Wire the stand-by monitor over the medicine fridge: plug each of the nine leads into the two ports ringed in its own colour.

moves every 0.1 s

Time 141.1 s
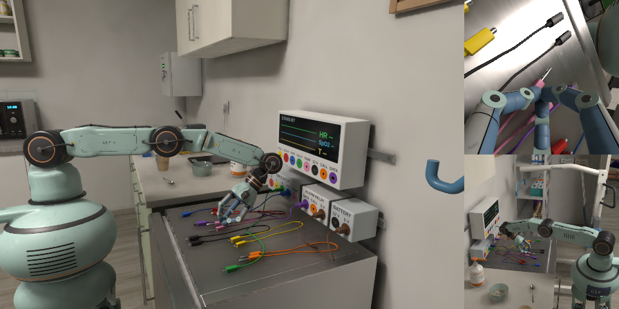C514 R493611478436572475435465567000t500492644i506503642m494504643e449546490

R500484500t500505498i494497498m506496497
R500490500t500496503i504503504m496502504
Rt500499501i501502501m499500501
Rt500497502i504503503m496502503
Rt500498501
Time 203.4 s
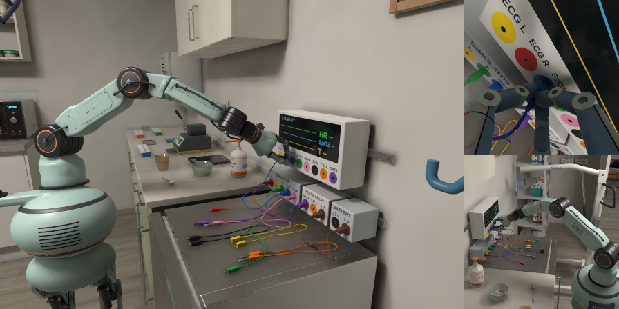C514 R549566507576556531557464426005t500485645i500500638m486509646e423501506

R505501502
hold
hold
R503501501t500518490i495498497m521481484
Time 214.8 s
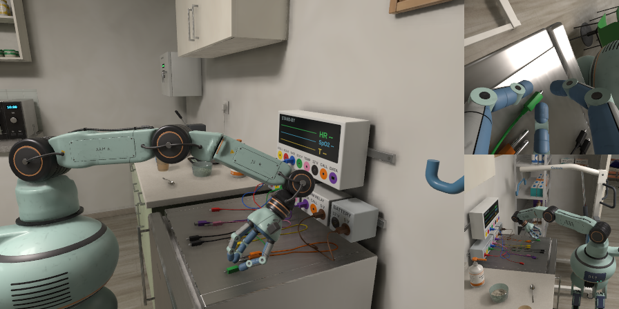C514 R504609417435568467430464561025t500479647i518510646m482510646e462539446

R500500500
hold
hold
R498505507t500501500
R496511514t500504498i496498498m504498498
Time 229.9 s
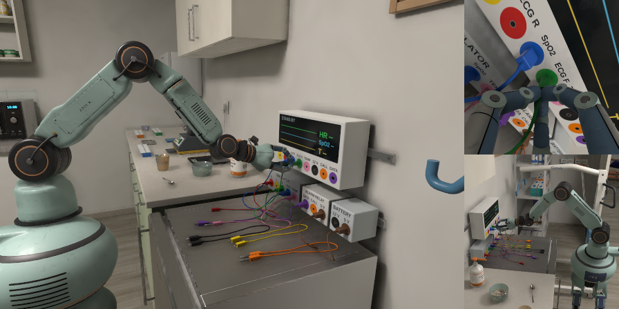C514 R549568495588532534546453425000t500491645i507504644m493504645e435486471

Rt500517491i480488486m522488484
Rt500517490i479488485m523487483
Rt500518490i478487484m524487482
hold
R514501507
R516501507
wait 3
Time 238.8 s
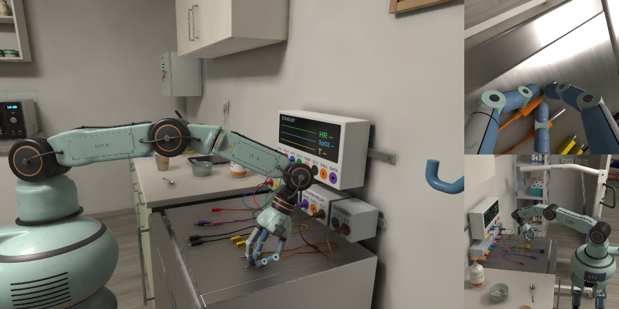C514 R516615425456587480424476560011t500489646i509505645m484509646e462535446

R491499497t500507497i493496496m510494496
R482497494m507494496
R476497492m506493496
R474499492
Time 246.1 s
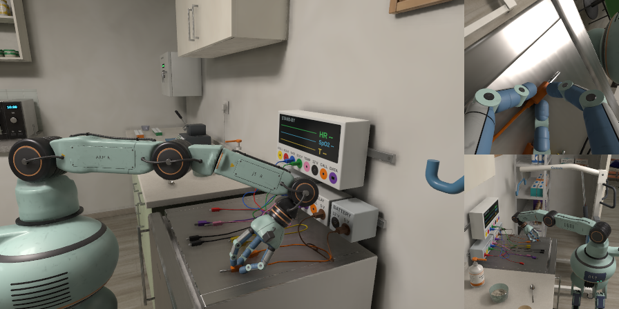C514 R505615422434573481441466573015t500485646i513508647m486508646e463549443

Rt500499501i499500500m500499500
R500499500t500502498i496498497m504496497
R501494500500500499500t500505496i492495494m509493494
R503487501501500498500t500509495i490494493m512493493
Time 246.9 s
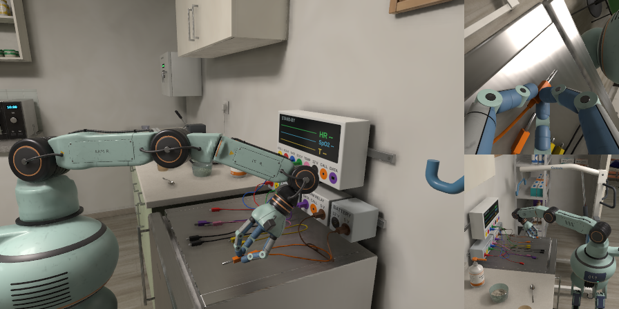C514 R507608423437576482440467573006t500486646i505503642m489508646e462542443

R500500500t500504498i501500501m504494497
Rt500505498i499499500m505493497
hold
Rt500504498i499500500m503493497
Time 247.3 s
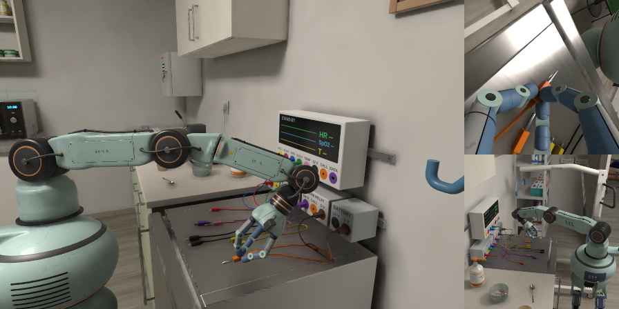C514 R507608423437576482440467573007t500486646i505503643m489508646e462542443

R500498500499501499500t500503499i502501501m502494498
R500486500497505495500
R501474501494511491500i501501501m503495498
R504473507491518485500t500505498i499500500
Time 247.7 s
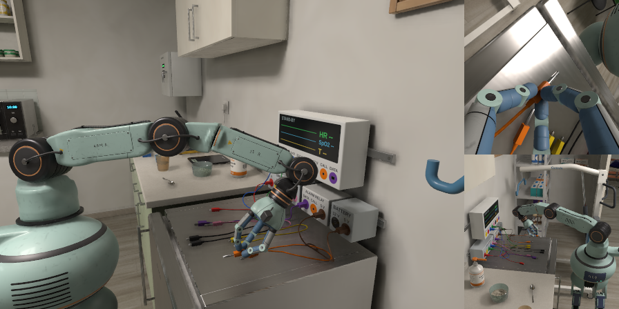C514 R507604423440578483443472577008t500485646i507504644m488507646e461531444

R508479512489524481500t500504498i499500500
R511484516489527481500i499499499
R512488517491528481500t500505498i498499499m505494497
R511492516493527482500t500504498i501500500m503495498
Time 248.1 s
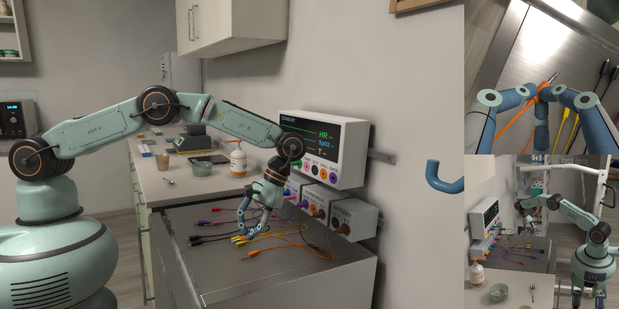C514 R511596428457590488471498596008t500486646i506504644m488507646e455513447

R510493516495526484500i501500500m504495497
R509495514497523487500m503495498
R508496512498520488500
R509497513499523487500
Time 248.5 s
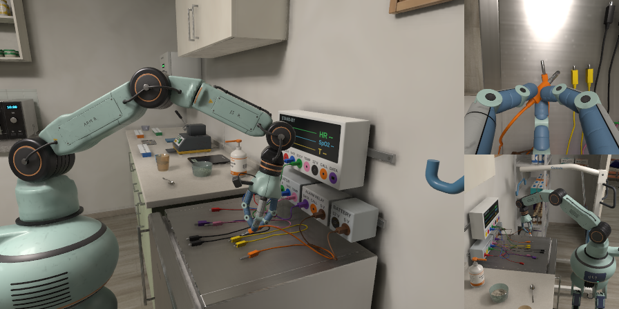C514 R516593436477597495513508599008t500486646i506503643m487507646e450503449

R511496516500529485500
R512496518502532484500
R512497518503532485500i499500500m505494497
R512498518505532486500t500505498i498499499m506493496
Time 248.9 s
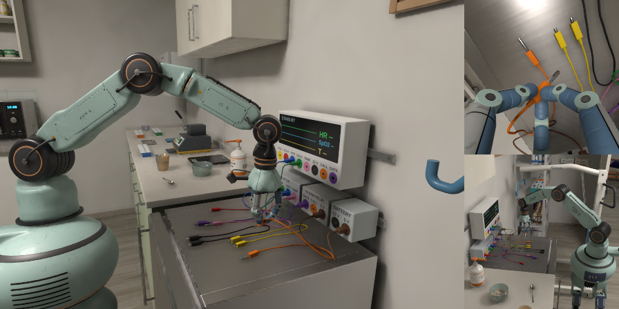C514 R521592442496600501551501586008t500486646i506503643m487507646e444494452

R511499518507532486500t500506497i496498498m508493495
R511500518509532487500t500507497i496498498m508492495
R511500518511532487500t500508496i496497497m509492494
R512501518512531488500t500509496i496498498m510491494
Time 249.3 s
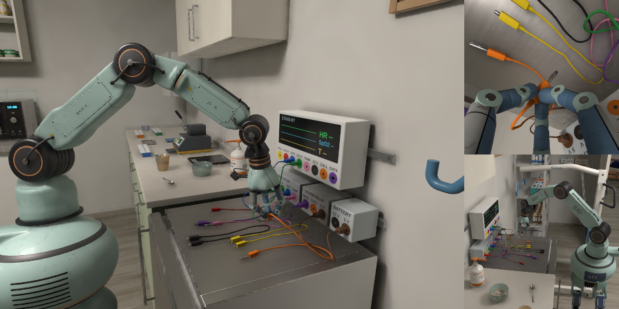C514 R527592450518598509584480551006t500486646i504502642m488507646e439488454

R511502517513530489500i497498498
R509502514512524491500i498499499
R507502512511519493500
R508502513513520493500t500505498i502501502m506492496
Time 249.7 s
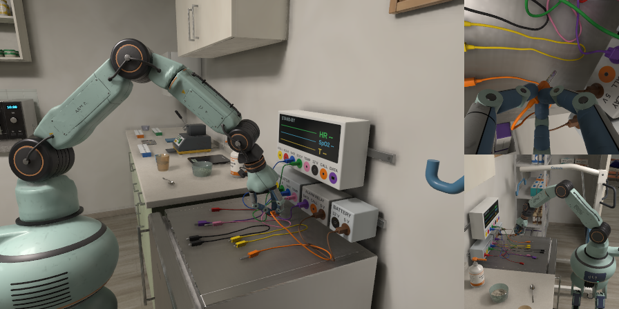C514 R532593458539591514592460504004t500487646i503502642m488507646e437486457

R510503515516523492500
R511503515517522493500
R510503513516520493500t500507497i499499499m507491495
R509503512515517494500i499499499m507492495
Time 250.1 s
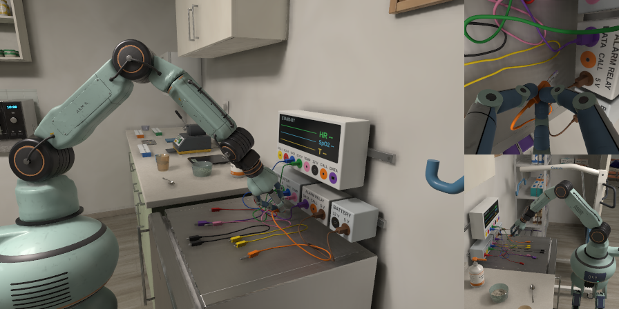C514 R536594463552583519584455469006t500486646i504503643m488507646e437487459

R509502511514515495500t500506497i501500500m505493496
R511503510514514495500t500504498i503501501m504494497
R512504509514512494500t500505497i501500500m505493496
R516505509513511494500t500503498i502501500m504495497
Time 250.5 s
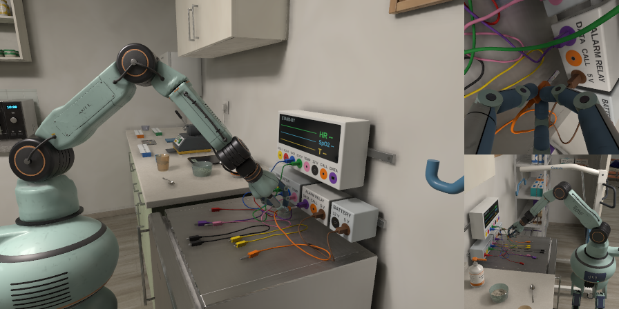C514 R541595468564573523569459440007t500486646i506503643m488507646e440489460

R520507508511509494500i501501500
R520509506508505495500t500504498i500501500m504494497
R516508502504502497500t500505498i498499500m505494497
R509504500i499500500m504494497
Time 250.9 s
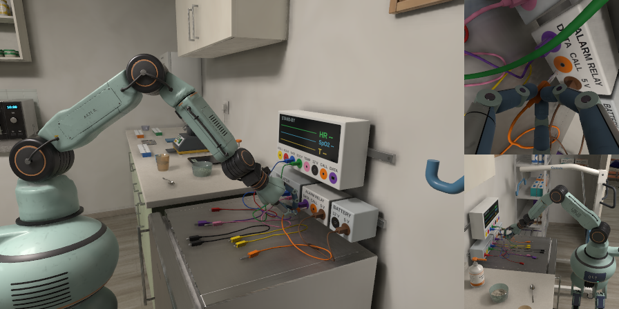C514 R549599471570566525560462430008t500486646i506504643m488507646e445496460

R503501500t500504499i500500501m503495498
hold
hold
Rt500504498
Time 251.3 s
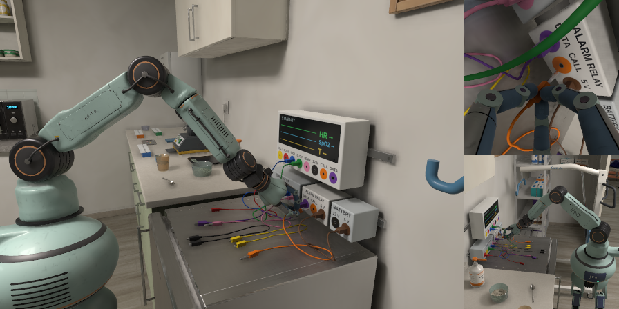C514 R550599471571566525560462430008t500486646i506504644m488507646e445496460

hold
hold
R504500502500500501500
R508499503500499502500
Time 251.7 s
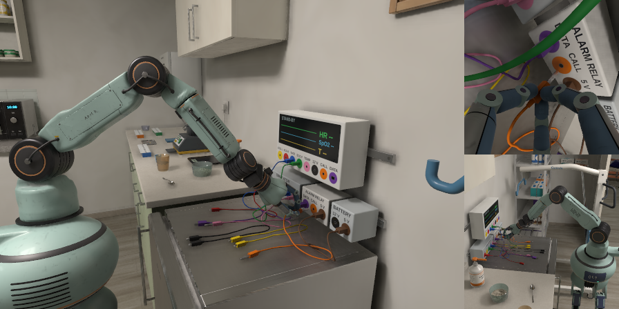C514 R550599471571566525560462429008t500486646i506504644m487507646e445497460

R509500503500499503500
R508500502
R506500501500500501500
R504501500
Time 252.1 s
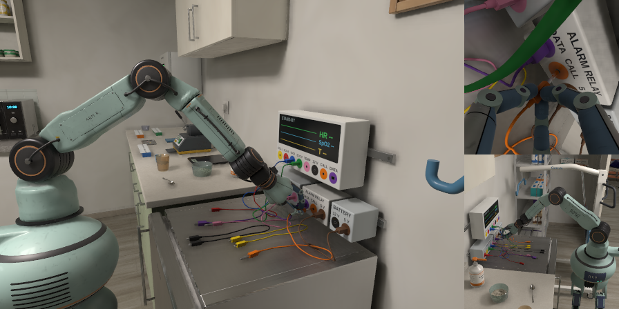C514 R554599472568568526562465430008t500486646i506504644m487507646e447499460

R504502499
R503502500
R504501501
R504499502
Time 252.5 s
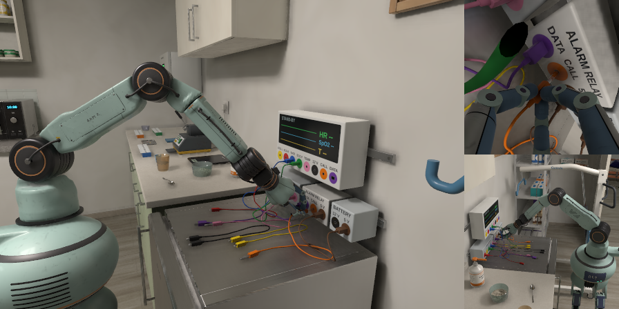C514 R556600472568569526562465430008t500486646i506504644m488507646e448500460

R504499502
R504499502
R503500501
hold
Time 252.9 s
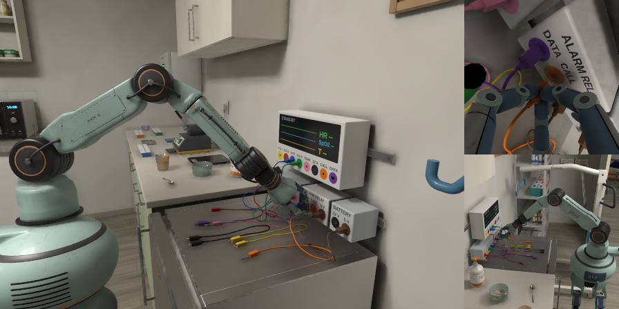C514 R557599473568569526562465430008t500486646i506504644m487507646e448501461

Ri500500499m505495497
Rm504495497
Rm505495497
Rt500505498i499499499m506494496
Rt500504498i500500501m504495497
R500500501502499496500t500505498i499499500m506494497
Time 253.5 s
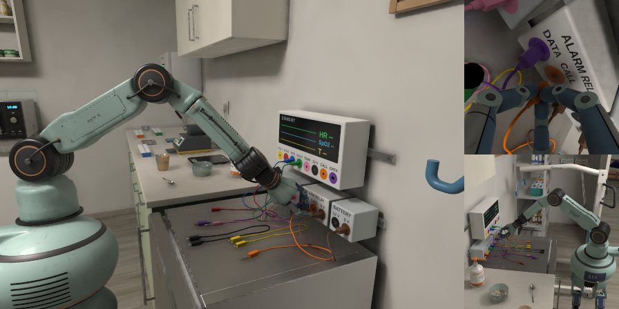C514 R557600473568568526562465430007t500486646i505503643m488507646e448501461

R500500500503500492500t500504498i500500501m504495497
R501500499502500493500
hold
Rt500505498i499499499m506494497
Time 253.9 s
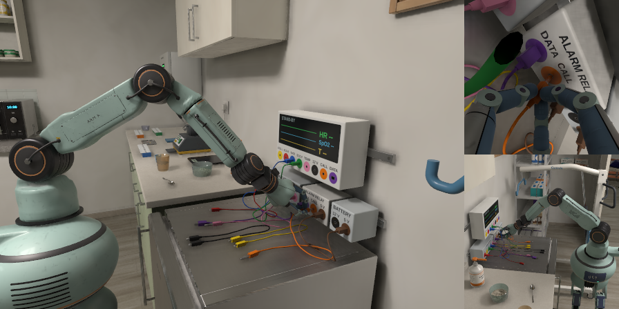C514 R557599473573562528559462429007t500486646i506503644m487507646e449501460

Rt500506498i497498498m507493496
Rt500507497i496498497m509492495
R502500501t500508496i496498497m510492494
Rt500509496i496498497m511491493
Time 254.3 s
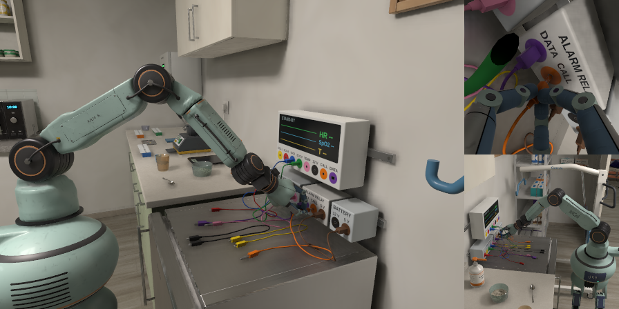C514 R557599473573562528559462429005t500486646i503502642m488507646e449501460

R503501502m512491493
Rt500509496i497498498
hold
R503500501
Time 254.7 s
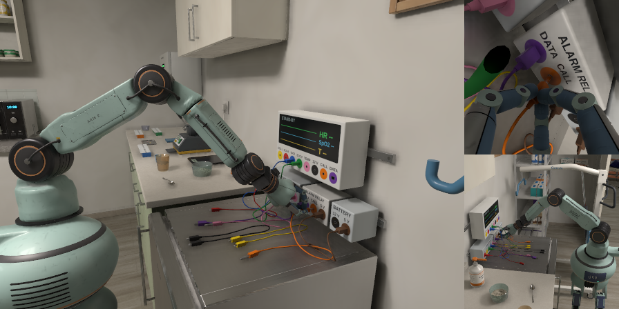C514 R558599473573562528559462429004t500486646i502501641m488507646e449502460

R504500502
R504501502
hold
R503500501
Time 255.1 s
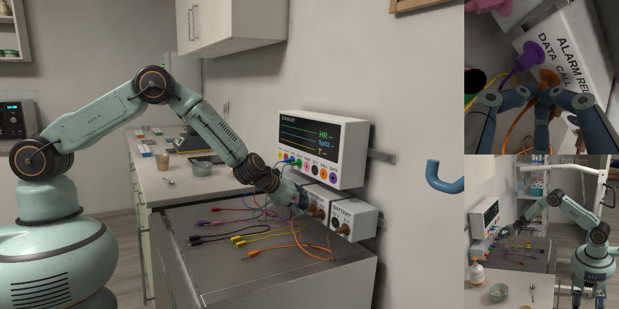C514 R559599473573562528560462429004t500486646i502501641m488507646e449502460

R504500502
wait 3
R501500500t500514492i493495495m517488488
R500499500t500512494i494496496m514490491
Rt500504498i498499498m505496497
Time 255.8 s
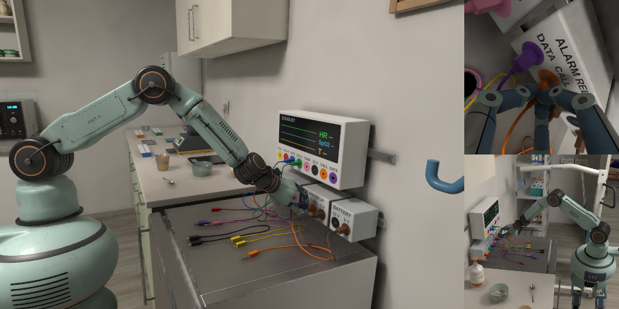C514 R559599474573562528560462429003t500487645i502501641m488507646e449502460

Rt500498500i501501500m499500500
Rt500496500i503502500m497502500
Rt500496500i505503501m497502500
Ri504502501
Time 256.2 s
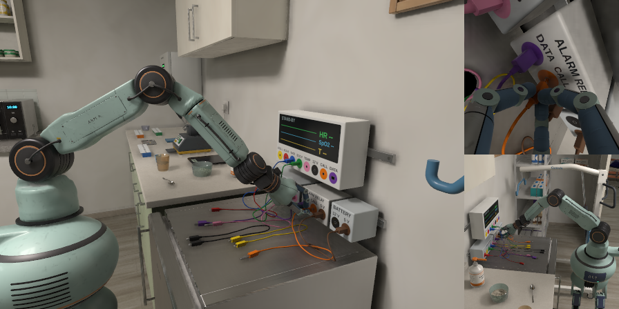C514 R559599474573562528560462429009t500483646i504502641m486508646e449502460

Rt500499500i506503502m498501500
Ri508504503
R499501500500500499500t500499501i508505504
R494503499502500496500i507504504
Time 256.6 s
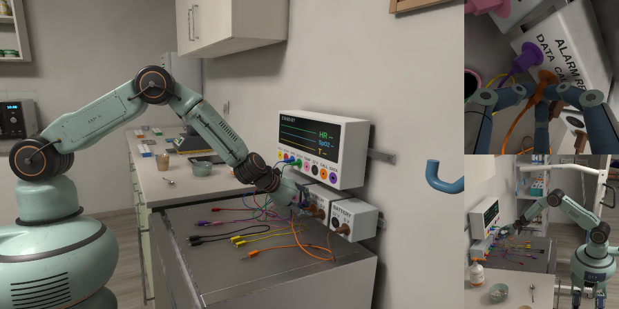C514 R559599474573562528559461429016t500482646i510505643m484509646e449502460

R490504497503500492500i505503503m499501501
R492503497
hold
R500500500500499499500i501501500
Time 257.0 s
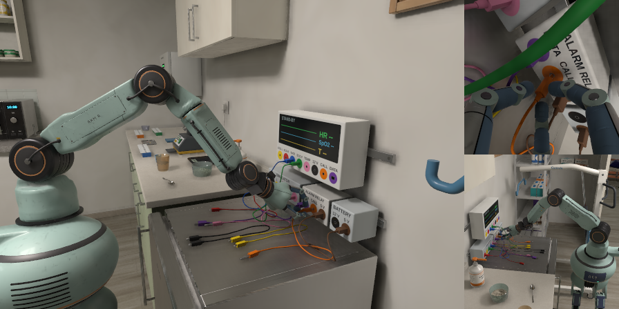C514 R556600473578556529557459428022t500481647i516509646m483510647e449502460

Rt500505500i496498500m505497500
hold
Rt500505500
Rt500505500i496497500m505497499
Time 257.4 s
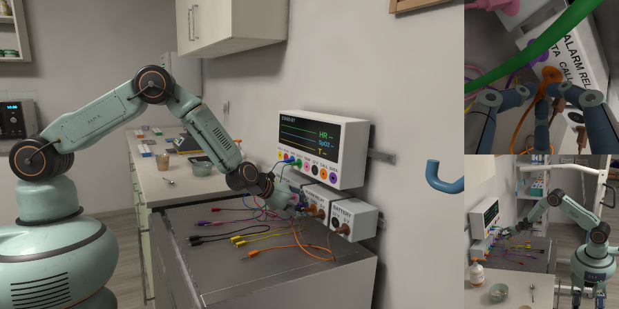C514 R556600473578555530557458429013t500485647i513507647m487508647e449502460

Rt500501500i499499500m502499499
Rt500505498i493496497m508495496
Rt500505497i494497496
R501500501t500506497i494496496
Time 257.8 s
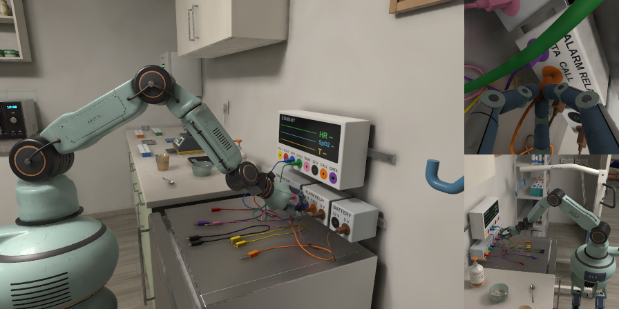C514 R556600473578555530557458429007t500488646i509505645m490506646e449502460

R503500501i497498498
R504500502i498499499
R506500503
R508500504
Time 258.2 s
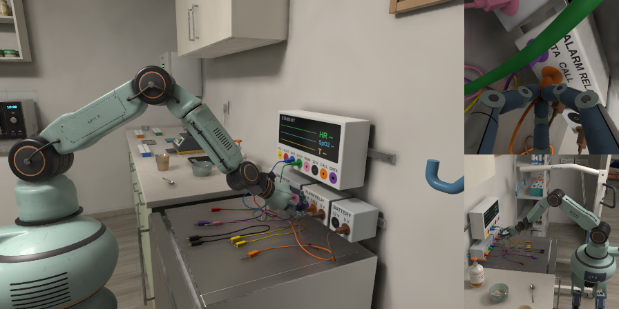C514 R557600473578555530557459429004t500489646i507504644m490505646e449503460

R509500504
R510500504i499499500
R511500505
R509500504
